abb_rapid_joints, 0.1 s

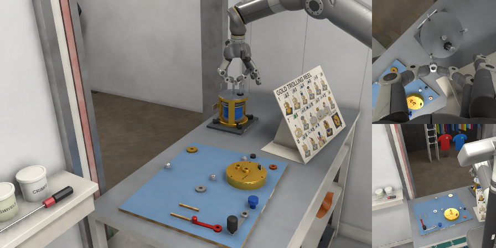R joints 3 55 -26 58 -2 78 83, 769 -206 1037, 8 -7 -99, -65 -76 0, 13, tips 0 -21 158, 30 99 175, 0 16 160, -30 95 176. Torso joints 819. Base. Camera 105 1147 1522, 52 -75 -41, -83 -55 -4
MoveAbsJ [2.8,54.6,-26.0,57.7,-1.8,78.4,82.9], vmax, fine, tool0;
g_MoveTo 12.9;
Set_thumb [0.0,-20.5,157.8];
Set_index [30.3,99.2,175.0];
Set_middle [0.0,15.6,160.2];
Set_ring [-30.3,95.0,176.3];
Set_torso [818.6];
Set_base [0.0,0.0,0.0];

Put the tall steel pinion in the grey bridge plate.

MoveAbsJ [7.9,60.3,-25.5,44.8,-4.0,86.1,77.9], vmax, fine, tool0;
g_MoveTo 0.0;
Set_thumb [0.0,-16.5,155.9];
Set_index [30.3,99.0,175.1];
Set_middle [0.0,9.2,156.7];
Set_ring [-30.3,94.9,176.3];
